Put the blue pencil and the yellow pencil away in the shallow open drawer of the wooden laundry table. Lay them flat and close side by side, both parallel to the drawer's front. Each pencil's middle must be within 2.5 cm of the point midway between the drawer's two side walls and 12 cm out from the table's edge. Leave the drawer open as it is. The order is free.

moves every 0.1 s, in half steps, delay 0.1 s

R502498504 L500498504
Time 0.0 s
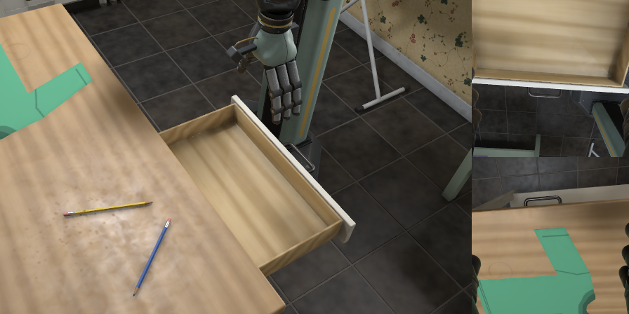C548 R434651516499600500554500416126t500425645i523574647m500574647r477574647e468587585 L525660440500600500445500584126t500576645i523426647m500426647r477426647e586580486

Li500498499r500498499
Li500490495r500490495
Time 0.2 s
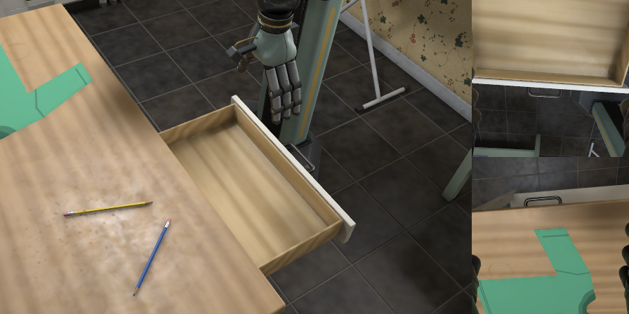C548 R434651515499600500554500416126t500425645i523574647m500574647r477574647e469587585 L525660440500600500445500584126t500576645i523426646m500426647r477426646e586580486

Li500486493r500486493
Li500480489r500480489
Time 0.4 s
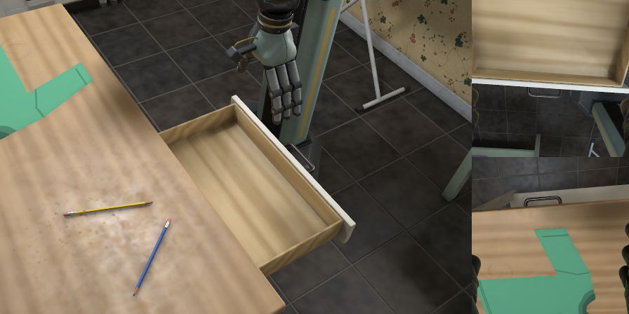C548 R434651515499600500555500416126t500425645i523574647m500574647r477574647e469587585 L525660440500600500445500584126t500576645i523419643m500426647r477419643e586580486

Li500484491r500484491
Li500487491r500487491
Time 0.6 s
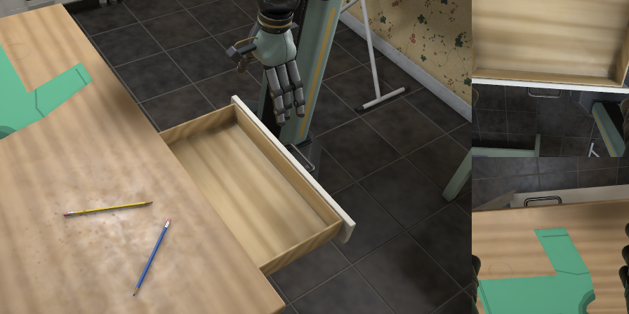C548 R434651515499600500555500416126t500425645i523574647m500574647r477574647e469587585 L525660440500600500445500584126t500576645i523407637m500426647r477407637e586580486

L502498502i500491492r500491492
hold
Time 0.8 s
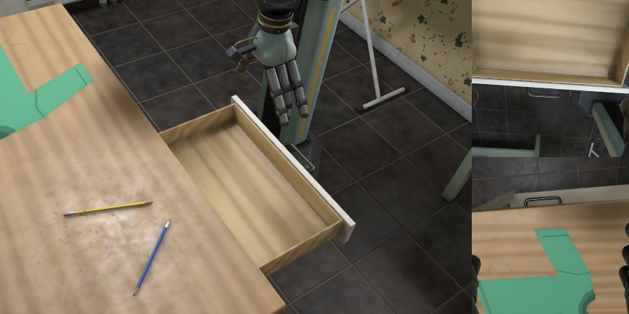C548 R434651515499600500555500416126t500425645i523574647m500574647r477574647e469587585 L525660440500600500445500584126t500576645i523401633m500426647r477401633e586580486

hold
L490500498500482502500t500496500m500504500
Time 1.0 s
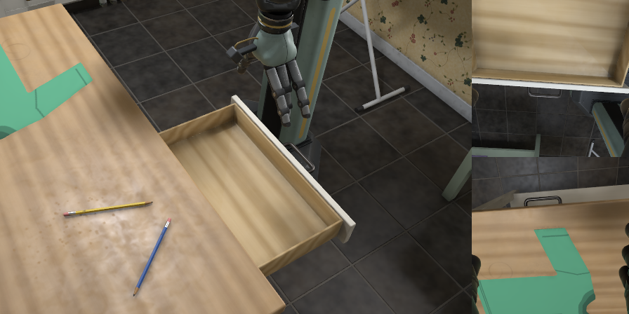C548 R434651515499600500555500416126t500425645i523574647m500574647r477574647e469587585 L525660440500600500444500583126t500576645i523398629m500426647r477398629e586580486

L474506488502454506500t500493500m500507500
R500500504 L462510480502438508500t500490500m500510500
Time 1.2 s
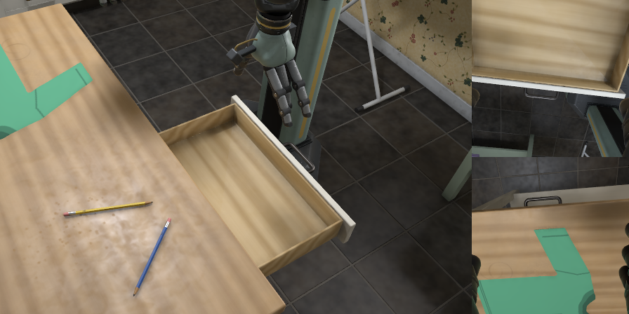C548 R434651516499600500555500416126t500425645i523574647m500574647r477574647e469587585 L522661439498600500432498574125t500572645i523398629m500430647r477398629e585582484

L458512478502432510500t500489500m500511500
L458512478504432510500t500490500m500511500
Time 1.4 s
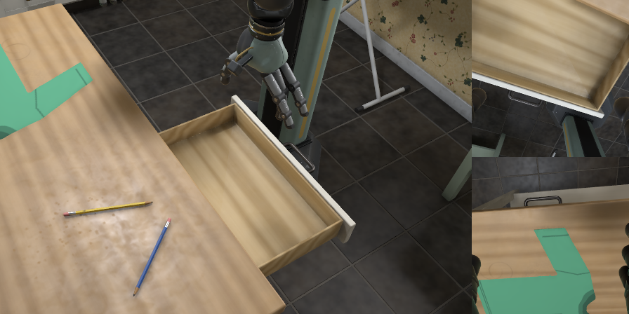C548 R434652515499600500555500416126t500425645i523574647m500574647r477574647e469587585 L517663436494600500416495554112t500566645i523398629m500436647r477398629e583584481

L458512478506432510500t500492500m500511500
L454512478506432510500t500494500m500511500
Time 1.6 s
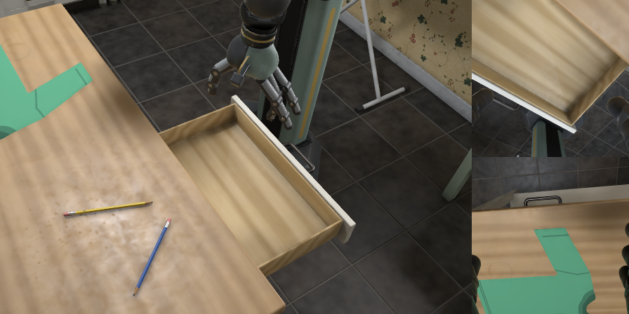C548 R434651515499600500555500416126t500425645i523574647m500574647r477574647e469587585 L511665432489599501403489524098t500560646i523398629m500445647r477398629e580587478

L454514478506434510500t500495500m500511500
L452514476508432510500t500494499m500511498
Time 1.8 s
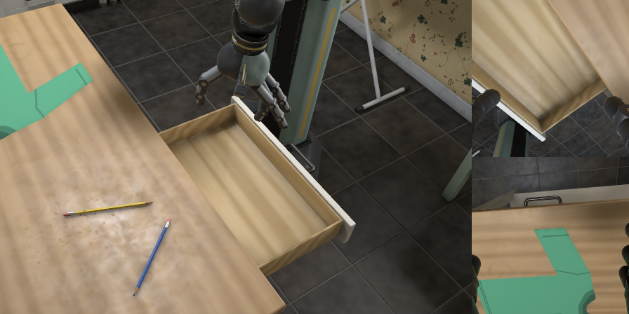C548 R434651516499600500555500416126t500425645i523574647m500574647r477574647e469587585 L506666429486599500401486498089t500557646i523398629m500451647r477398629e578590475

L452512474510432510500t500493499m500511493
L452512476510434510500t500492499m500511489
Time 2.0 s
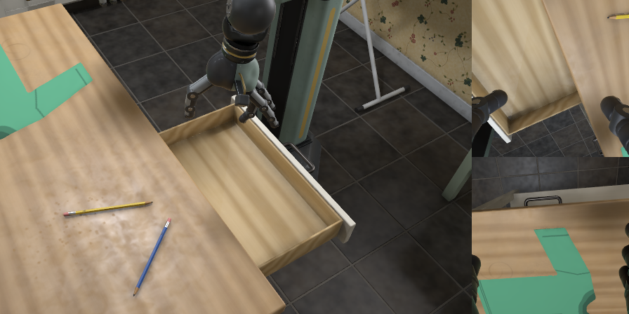C548 R434651515499600500555500416126t500425645i523574647m500574647r477574647e468587585 L502668427483599501404484478080t500555645i523398629m500457645r477398629e575592473

L450514476512432510500t500491499m500511486e470536474
L450514474514432512500t500491497m500510490
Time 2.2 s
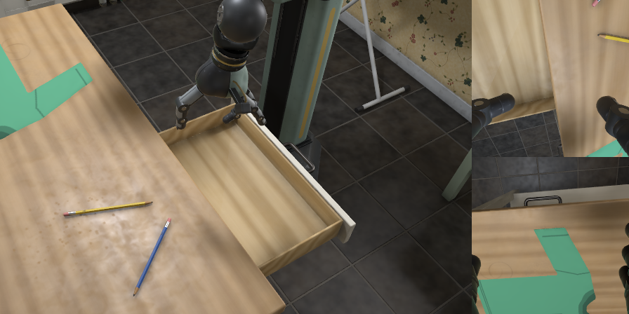C548 R434651516499600500555500416126t500425645i523574647m500574647r477574647e469587585 L495670423478598500417482447065t500549645i523398629m500466634r477398629e571596470

L450514474514434512500t500490494m500510494
L450514474516436510500t500491491m500511498
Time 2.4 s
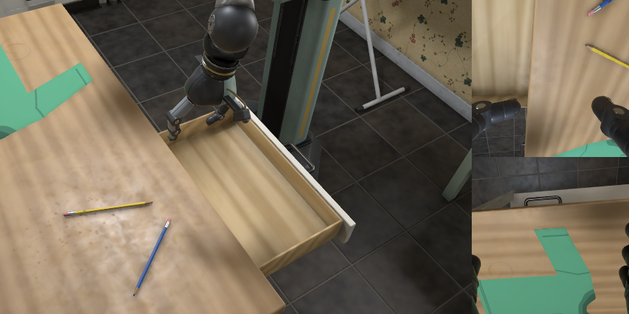C548 R434651515499600500555500416126t500425645i523574647m500574647r477574647e468587585 L489672419474597500434482427054t500543642i523398629m500471631r477398629e568599468

L448514474518436510500t500490488m500506499
L448514474518436510500t500490489m500505500
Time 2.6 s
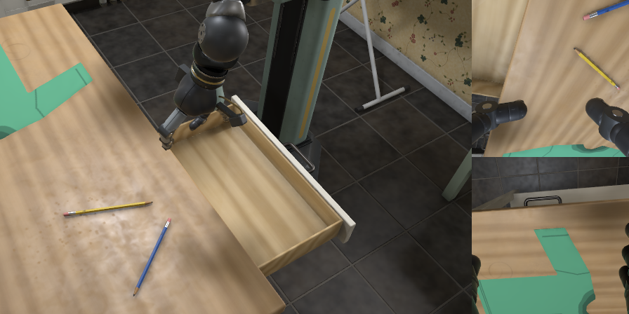C548 R434651515499600500555500416126t500425645i523574647m500574647r477574647e468587585 L483673416470596500454486412042t500536635i523398629m500476631r477398629e563602466

L448514474520434510500t500490492m500504500
L448514474520436512500t500492496
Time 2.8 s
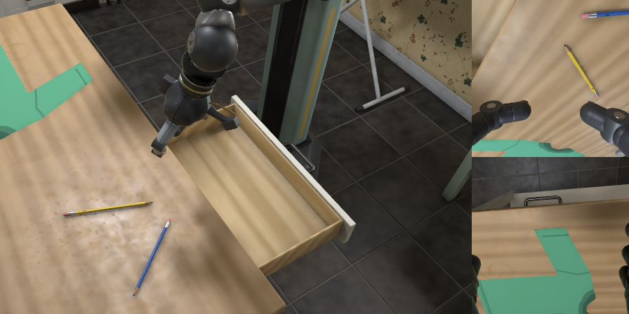C548 R434651515499600500555500416126t500425645i523574647m500574647r477574647e468587585 L478675413468595500472490405037t500532630i523398629m500477631r477398629e559605465

L448514472522436512500t500494499
L450512474522440510500t500494501
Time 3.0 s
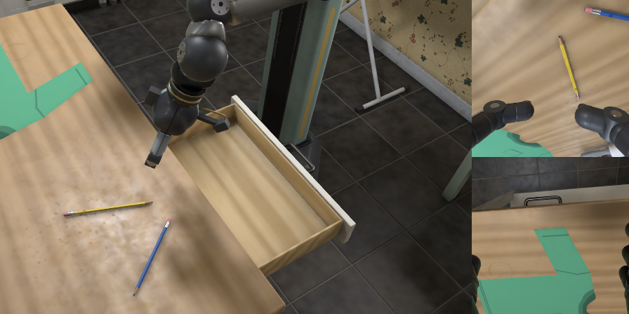C548 R434651515499600500555500416126t500425645i523574647m500574647r477574647e468587585 L471677409463593500502500400030t500527628i523398629m500480631r477398629e554609464

L458510478518448510500t500498501
L472506486512466508500t500495499i500501501m500507497r500501501
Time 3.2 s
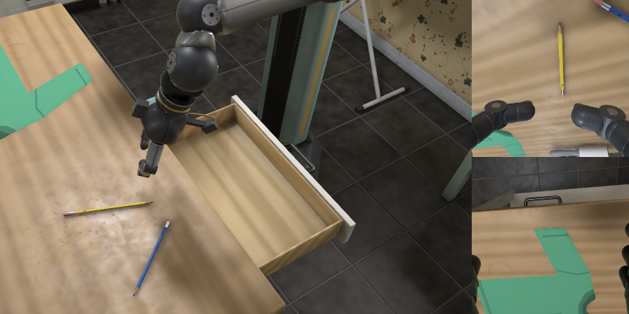C548 R434651515499600500555500416126t500425645i523574647m500574647r477574647e468587585 L467678407461592499517506402028t500525629i523398629m500480631r477398629e549612464

L490500496504486504500t500499500i500499500m500501500r500499500
Lt500496500
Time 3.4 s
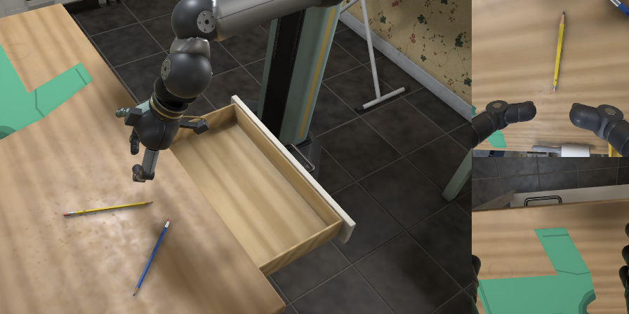C548 R434651515499600500555500416126t500425645i523574647m500574647r477574647e468587585 L466678406459591499523509403023t500524629i523398629m500483629r477398629e548613464

Lt500496498i500502502m500504498r500502502
Lt500498500i500501501m500498501r500501501
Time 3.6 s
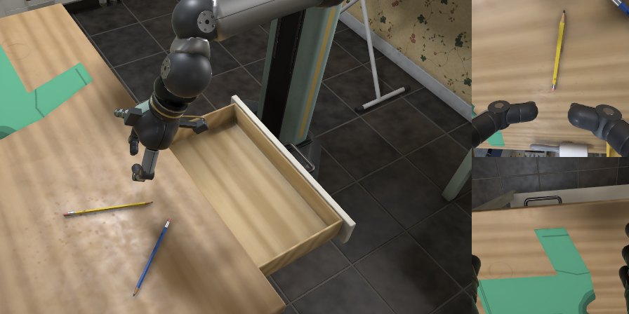C548 R434651516499600500555500416126t500425645i523574647m500574647r477574647e468587585 L466678406459591498522508403021t500522628i523398630m500483629r477398630e549613464

hold
hold
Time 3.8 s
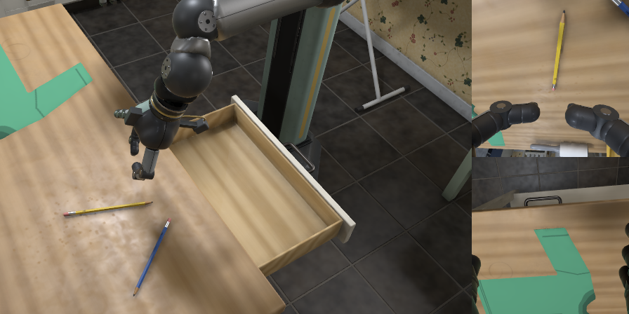C548 R434651515499600500555500416126t500425645i523574647m500574647r477574647e469587585 L466678406459591498522508403023t500522629i523397629m500481631r477397629e549613464

R502500504 L502496508
Lm500499500
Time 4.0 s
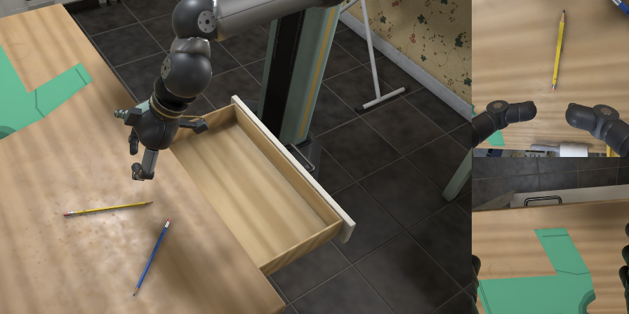C548 R434651515499600500555500416126t500425645i523574647m500574647r477574647e468587585 L466678406459591498522508403024t500522629i523397629m500481631r477397629e549612464

hold
hold
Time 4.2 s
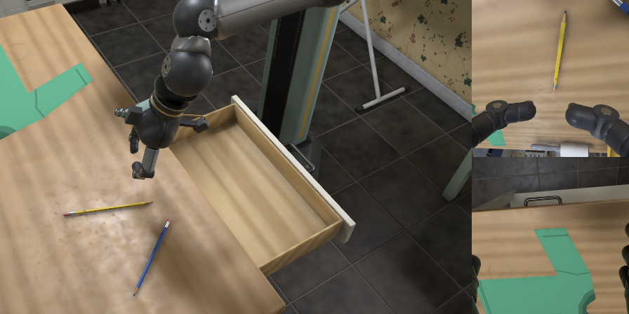C548 R434651515499600500555500416126t500425645i523574647m500574647r477574647e469587585 L466678406459591498522508403024t500522629i523397629m500480631r477397629e549612464

hold
R502504504 L502504504e492516498
R502518504e500524494 L502516504e492530498
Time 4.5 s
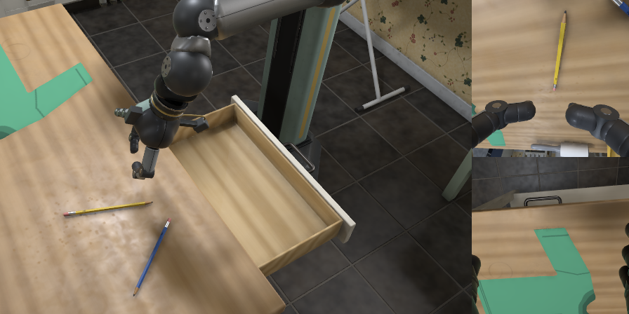C548 R434652515499600500555500416126t500425645i523574647m500574647r477574647e468588585 L466678406459591498522508403024t500522629i523397629m500480631r477397629e549613463

R502536504e498538496 L502534502e492538500
R500548504e494546498 L500544502e494544500
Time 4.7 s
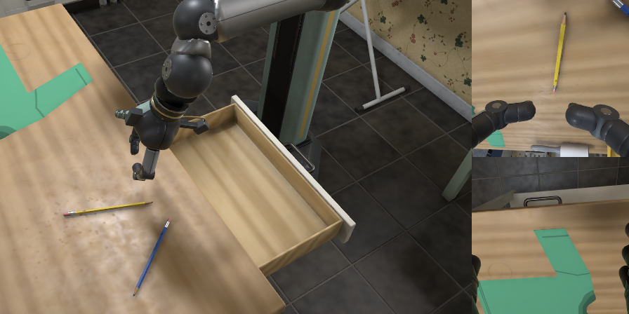C548 R434654515499600500555500416126t500425645i523574647m500574647r477574647e468591586 L466681406459591498522508403024t500522629i523397629m500480631r477397629e549617463

R500546506e494546498 L500544504e496546498
R502540506e498544496 L500538504e494544500
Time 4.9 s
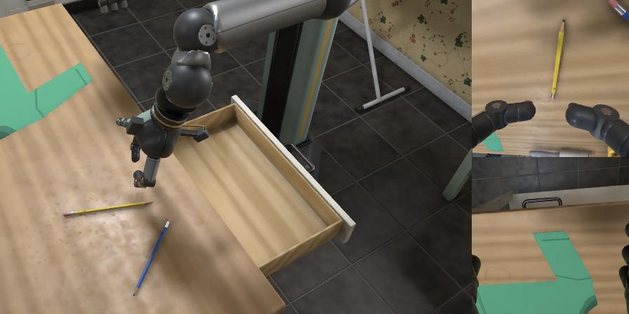C548 R434660515499600500555500416126t500425645i523574647m500574647r477574647e467596586 L466687406459591498522508403024t500522629i523397629m500480631r477397629e549622463

R502534506e504542494 L502532504e492540502
R502532504e506544492 L502532504e492540502
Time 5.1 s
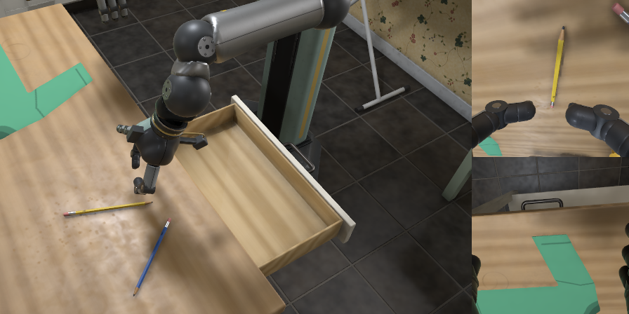C548 R434665516499600500554500416126t500425645i523574647m500574647r477574647e467600586 L466692406459591498522508403024t500522629i523397629m500480631r477397629e549626463

R502526504e512542490 L502524504e490536504
Re512528490 L500510504e490524504
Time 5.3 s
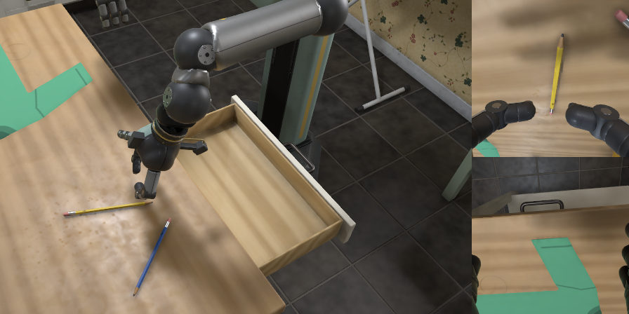C548 R434668515499600500555500416126t500425645i523574647m500574647r477574647e468604586 L466695406459591498522508403024t500522629i523397629m500480631r477397629e549630463

hold
R502498504
